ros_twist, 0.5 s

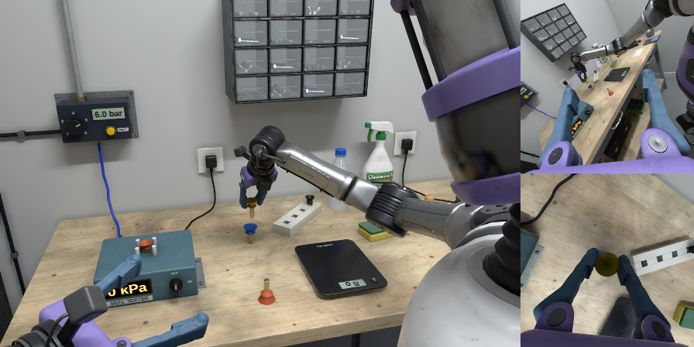R 653 -497 132, 40 -24 -89, -52 -86 0, 29. L 385 87 306, -8 -99 -7, -96 10 -28, 100. Camera 74 360 608, 50 -78 -36, -84 -54 -2

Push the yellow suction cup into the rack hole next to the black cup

right_twist: {linear: {x: -0.055, y: -0.211, z: 0.006}, angular: {x: -0.01, y: 0.01, z: -0.69}}
right_gripper: {position: 0.021}
left_twist: {linear: {x: 0.000, y: 0.000, z: 0.000}, angular: {x: 0.00, y: 0.00, z: 0.00}}
left_gripper: {position: 0.100}
